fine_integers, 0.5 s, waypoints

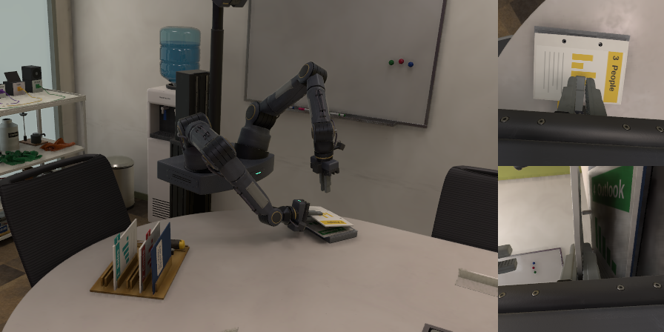R 523 9 66, 31 94 -17, -6 -16 -99, 5. L 529 31 171, 5 17 -98, 95 -30 0, 12. Base. Camera 1500 -1588 836, -61 73 -30, 76 65 5
52335,859,6621,-17220,2818,-2342,460,52889,3104,17077,-24478,-17884,-2151,1192,0,0,0

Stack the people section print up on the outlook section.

52269,862,5101,-17242,2700,-2265,0,52894,3092,17078,-24477,-17885,-2153,1192,77,22,-1
